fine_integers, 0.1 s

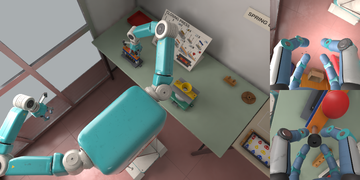R 411 -462 150, -2 -1 -100, -25 -97 2, 33, tips 0 -23 123, 23 0 123, 0 23 123, -23 0 123. L 415 269 275, 0 0 -100, -34 -94 0, 32, tips 0 23 123, 23 0 123, 0 -22 123, -23 0 123. Base. Camera -193 41 1258, 32 -23 -92, -69 -72 -6
41108,-46226,14958,31016,-4001,-268,3271,0,-2326,12307,2294,0,12255,0,2285,12295,-2334,0,12289,41462,26929,27471,-30927,5380,-34,3186,0,2292,12296,2295,0,12279,0,-2234,12342,-2283,0,12327,0,0,0

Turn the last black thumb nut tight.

41114,-46162,16419,31016,-3994,-277,3344,0,-2343,12306,2323,0,12253,0,2352,12291,-2372,0,12242,41465,26931,27472,-30928,5379,-24,3139,0,2272,12374,2305,0,12275,0,-2243,12338,-2234,0,12339,4,3,-1
